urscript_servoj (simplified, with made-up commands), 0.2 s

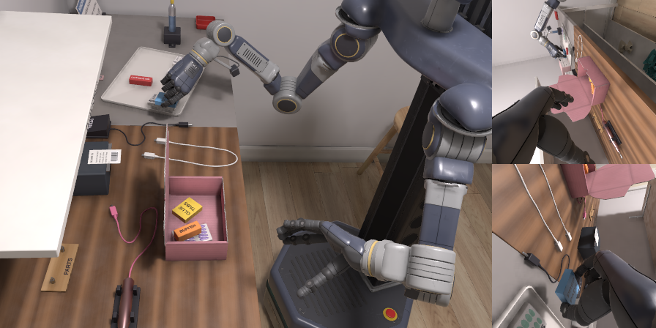R joints 50 35 -26 98 46 -83 -82, 551 -354 78, 56 -32 -77, 49 87 -1, 26, tips 15 18 124, 15 73 125, 7 45 63, -10 43 56, -22 42 51. L joints 62 43 -20 98 88 -104 -112, 476 332 184, 83 -15 -53, 17 99 0, 96, tips 15 12 123, 21 -106 124, 4 -106 125, -13 -107 122, -28 -104 102. Torso joints 464. Base. Camera 802 763 904, -31 -66 -68, -94 34 10
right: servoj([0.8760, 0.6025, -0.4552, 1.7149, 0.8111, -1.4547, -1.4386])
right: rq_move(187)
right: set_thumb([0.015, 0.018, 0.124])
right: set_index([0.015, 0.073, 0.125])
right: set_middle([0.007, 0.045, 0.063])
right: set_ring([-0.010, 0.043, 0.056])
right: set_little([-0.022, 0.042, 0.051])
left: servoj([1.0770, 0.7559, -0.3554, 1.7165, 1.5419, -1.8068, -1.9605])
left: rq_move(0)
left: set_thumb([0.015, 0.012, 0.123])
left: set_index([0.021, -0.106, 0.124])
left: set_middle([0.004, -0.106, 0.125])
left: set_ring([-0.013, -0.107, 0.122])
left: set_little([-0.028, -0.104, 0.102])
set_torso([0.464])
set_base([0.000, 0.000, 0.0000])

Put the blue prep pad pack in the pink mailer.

right: servoj([0.7933, 0.5569, -0.5005, 1.8167, 0.7158, -1.4450, -1.3083])
right: rq_move(227)
right: set_thumb([0.016, 0.030, 0.122])
right: set_index([0.016, 0.060, 0.122])
right: set_little([-0.021, 0.041, 0.051])
set_base([0.000, 0.000, -0.0002])
